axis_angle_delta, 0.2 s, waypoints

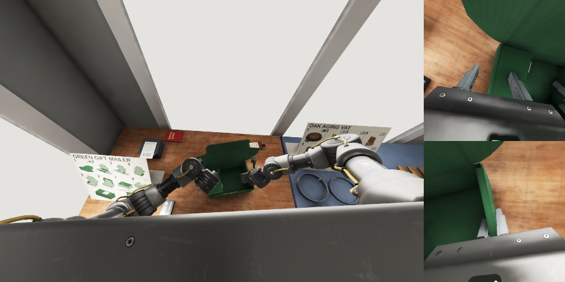R 397 -222 22, 36 2 -93, 14 -99 3, 10. L 369 16 100, 37 5 -93, 12 -99 0, 66. Base. Camera 118 -3 848, 54 -3 -84, -5 -100 0

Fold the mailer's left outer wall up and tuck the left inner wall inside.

right position: 0.1 0.0 -0.2; rotation: -0.79 -0.61 -0.06 1.5; gripper: 0.8
left position: 0.2 -1.0 -1.4; rotation: 0.67 0.73 -0.16 0.2
